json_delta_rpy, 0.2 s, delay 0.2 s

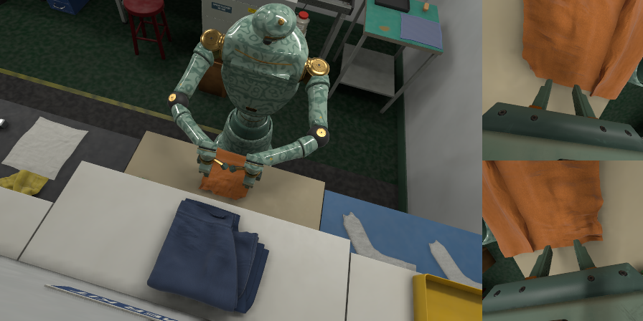R 566 -105 55, -1 1 -100, 100 1 0, 42. L 564 92 53, -1 0 -100, -100 0 1, 40. Base. Camera 1065 72 1198, -46 -3 -89, -26 96 10

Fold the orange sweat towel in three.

{"right": {"position": {"x": 17.9, "y": -0.4, "z": -1.6}}, "left": {"position": {"x": 18.6, "y": -6.4, "z": -1.6}, "rotation": {"roll": 0.0, "pitch": -0.2, "yaw": 0.0}, "grip": 0.39}}
